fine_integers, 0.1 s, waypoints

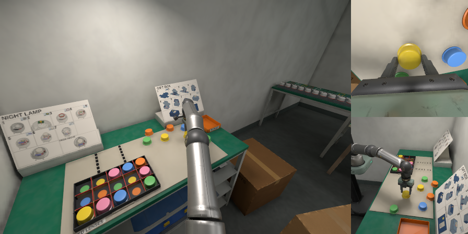R 659 -399 87, -1 -6 -100, 98 -19 0, 57. Base. Camera 10 103 708, 73 -45 -52, -52 -85 0
65905,-39858,8654,23948,19731,-635,5737,0,0,0

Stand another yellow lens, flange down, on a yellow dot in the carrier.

63988,-32035,10198,24549,18998,-653,5155,21,-2,0
